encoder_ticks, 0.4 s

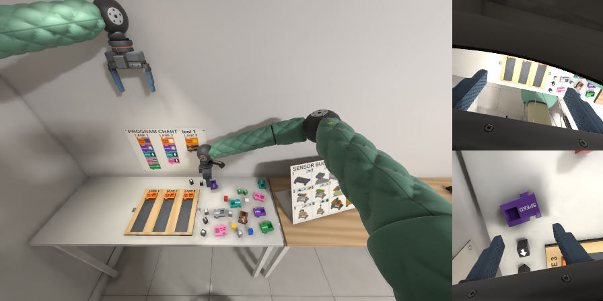R joints 87 13 -115 92 -95 64 -15, 728 108 65, 0 0 -100, -100 -9 0, 70. L joints 121 55 -104 100 109 -98 44, 756 350 575, 0 0 -100, 0 -100 0, 110. Torso joints 750. Camera 152 4 760, 77 0 -63, 0 -100 0
3037,2198,744,3090,972,2781,1880,70,3423,2676,868,3190,3285,929,2554,110,750

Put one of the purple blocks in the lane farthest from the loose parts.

3038,2218,740,3097,969,2776,1793,70,3423,2677,867,3190,3285,929,2553,110,750
